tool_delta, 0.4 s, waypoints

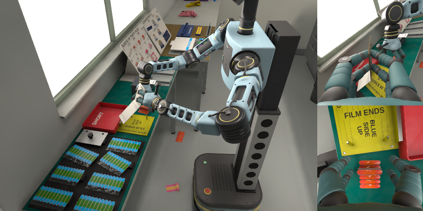R -119 833 1101, -12 94 -32, -93 0 37, 84, tips 18 -50 131, 19 50 131, -19 50 131, -19 -50 131. L -103 658 964, -55 21 81, 80 42 43, 0, tips 19 6 129, 19 -5 129, -19 -4 130, -19 7 130. Base. Camera 1675, -2 60 80, 100 3 0

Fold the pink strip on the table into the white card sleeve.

R500500501499500501505t500496500i500504500m500494501r500506501 L499500500501500499500t500474482i499539463m499537468r499462470 B500500500
